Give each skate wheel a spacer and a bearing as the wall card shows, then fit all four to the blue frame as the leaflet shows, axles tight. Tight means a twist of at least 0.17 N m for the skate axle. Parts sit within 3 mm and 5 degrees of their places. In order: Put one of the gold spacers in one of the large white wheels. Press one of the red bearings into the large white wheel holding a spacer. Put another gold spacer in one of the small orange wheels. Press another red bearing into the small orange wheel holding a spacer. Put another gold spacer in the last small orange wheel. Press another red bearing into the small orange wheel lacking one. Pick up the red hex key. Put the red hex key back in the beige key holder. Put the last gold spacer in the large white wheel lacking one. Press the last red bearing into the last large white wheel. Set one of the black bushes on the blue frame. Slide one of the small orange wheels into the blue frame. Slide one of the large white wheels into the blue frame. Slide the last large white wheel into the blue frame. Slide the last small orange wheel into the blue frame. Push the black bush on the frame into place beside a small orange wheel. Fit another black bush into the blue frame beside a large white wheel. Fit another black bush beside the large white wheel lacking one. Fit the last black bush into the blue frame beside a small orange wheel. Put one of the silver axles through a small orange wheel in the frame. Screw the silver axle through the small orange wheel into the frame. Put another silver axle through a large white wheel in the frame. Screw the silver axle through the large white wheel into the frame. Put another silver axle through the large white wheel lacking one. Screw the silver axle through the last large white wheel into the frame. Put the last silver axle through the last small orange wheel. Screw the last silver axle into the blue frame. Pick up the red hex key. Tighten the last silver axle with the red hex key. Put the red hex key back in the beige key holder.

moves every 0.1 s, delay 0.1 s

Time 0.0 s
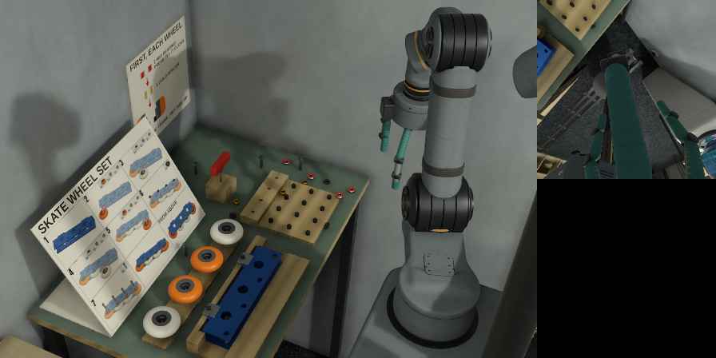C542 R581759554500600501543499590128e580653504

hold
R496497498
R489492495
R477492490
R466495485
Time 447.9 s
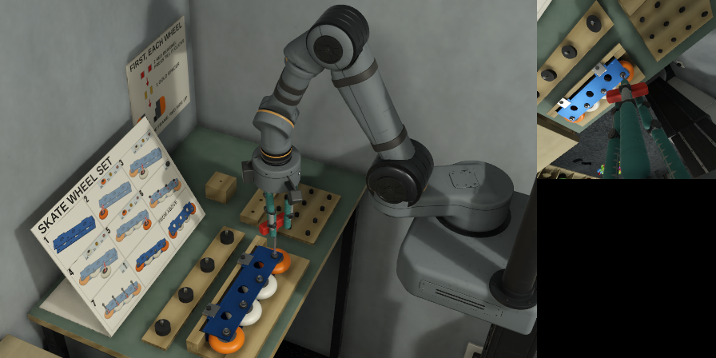C542 R511789540502600502538497592030e535664526

R499501499500519500500
R499501500500518501500e501502495
R499501500500511500500
hold
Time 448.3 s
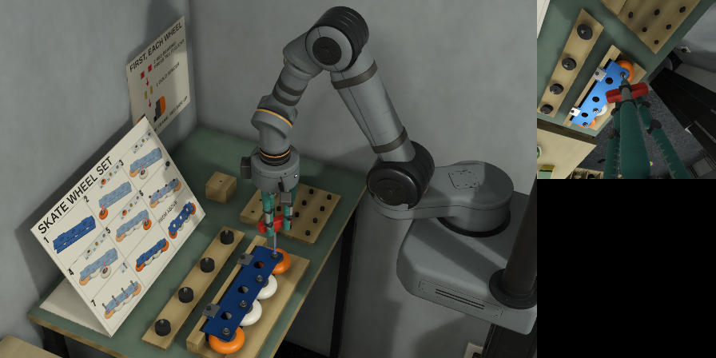C542 R511789540502600502560497580030e535665525

hold
hold
R500501500500507501500
R499501500500515501500
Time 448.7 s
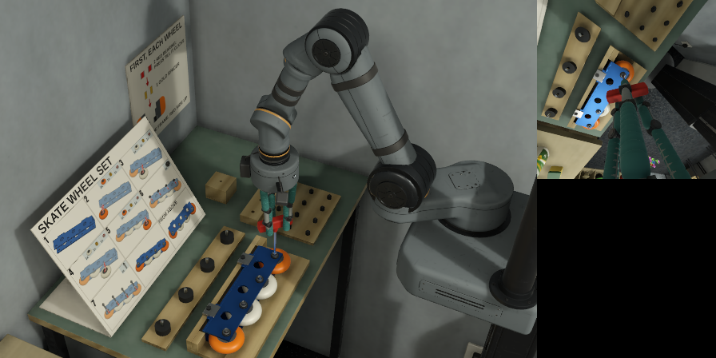C542 R510789540503600502562497578030e535665524

R498501500500519500500
R498501500500518500500
R499501500500511500500
hold
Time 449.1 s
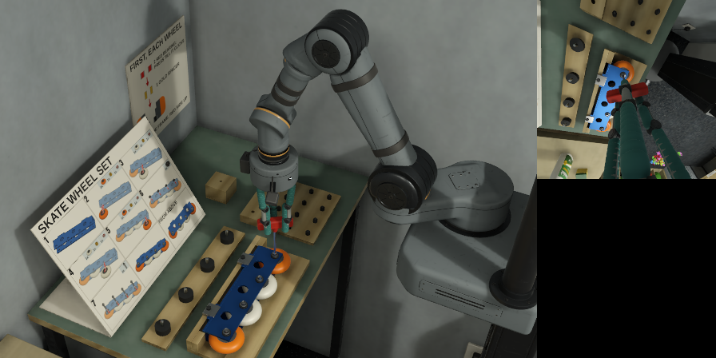C542 R510789539503600501579497561030e535665524

hold
R499501500500509500500
R499501500500515500500
R499501500500511500500
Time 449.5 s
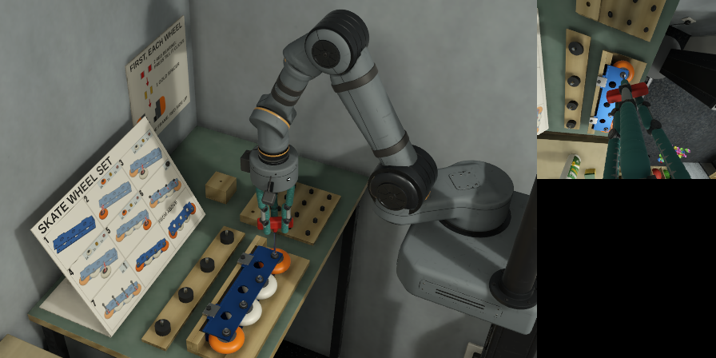C542 R510789539503600501583497555030e535665524

hold
R499501500500502500500
hold
R500501500500500500500
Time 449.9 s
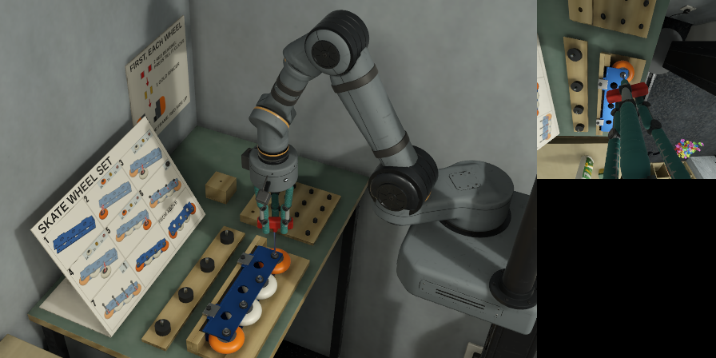C542 R510789539503600500588497547030e535666524

R500500500500496500500
R500500500500492500500
R500499500
R500498500
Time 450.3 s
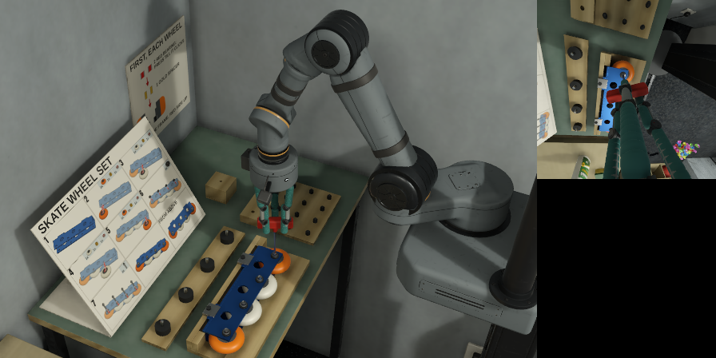C542 R510789539503600501585497552030e535665524

R500497500500499501500
R500496500500500500500
R498493502500507500500
R497491505500513500500
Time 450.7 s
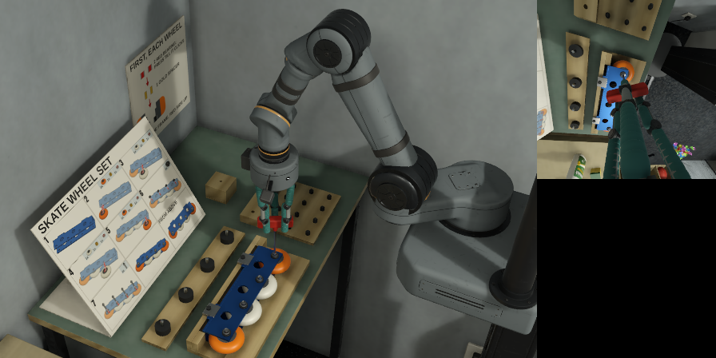C542 R510788539503600501584497554030e535665524

R495493510500517500500
R492495516501518501500
R489498520500518501500
R488499523500518500500
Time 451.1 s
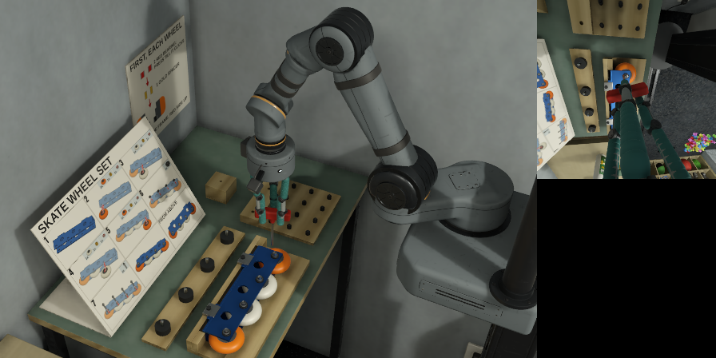C542 R508785544502600501595498533030e536664525

R487500525500518500500
R486501525501518501500
R486501525501518501500
R486500526501518501500
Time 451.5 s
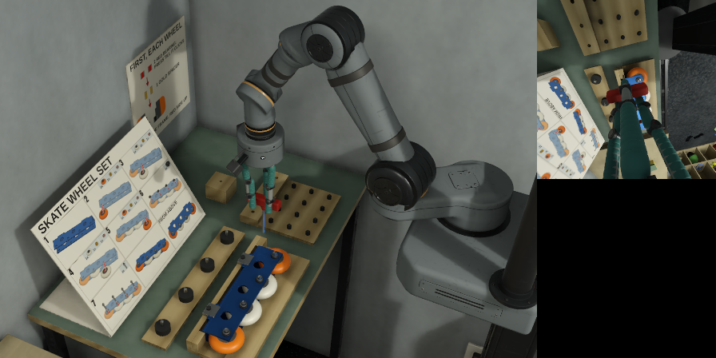C542 R502785554502600500600498506030e533668532

R486501526500518501500
R486501526500519500500
R486501525501519500500
R486500525501518501500
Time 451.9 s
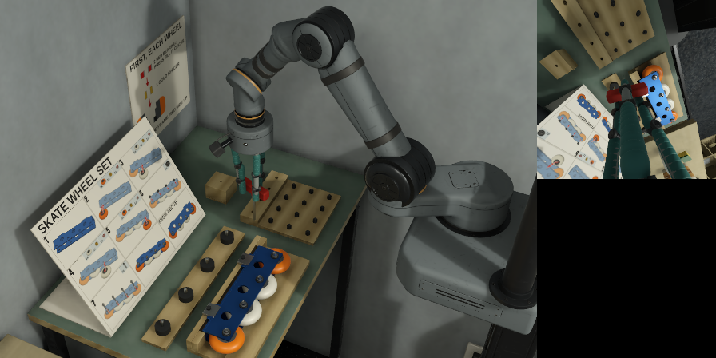C542 R496785565502600499597498478030e529672540

R487500525501517501500
R487501526500518501500
R486501526500519501500
R486501526500518501500
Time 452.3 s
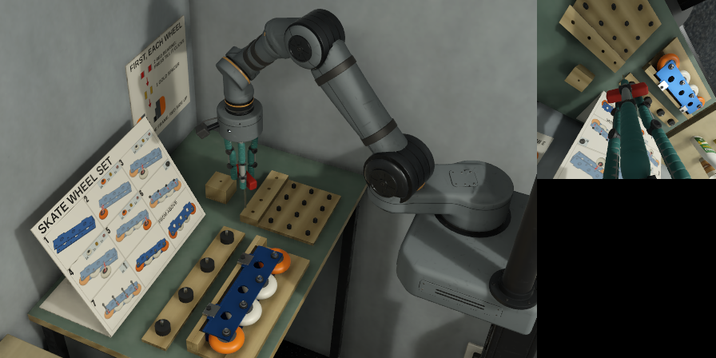C542 R490786576502600499588498452030e526677547

R486501526501518501500
R486501526501518500500
R486500525500518500500
R486501526500518501500
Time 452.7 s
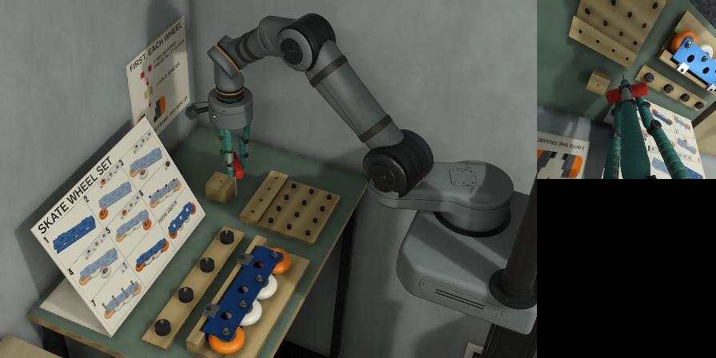C542 R484786587501600498571498429030e523684555

R486501526500518501500
R487501525500518501500
R488501523500518501500
R489502520501519500500
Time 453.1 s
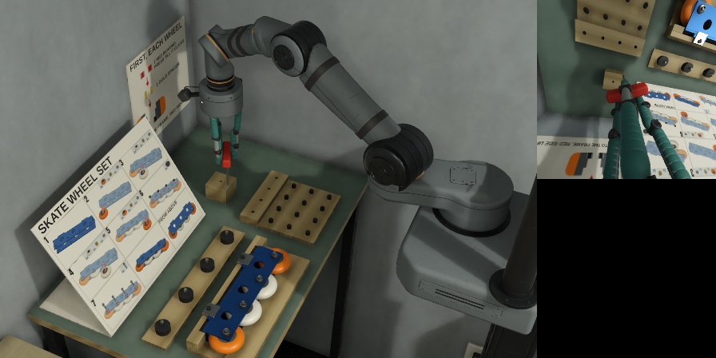C542 R478786598501600497549497413030e520693564

R491503516501518500500
R492505513500518501500
R495506509500517501500
R497507505500514500500
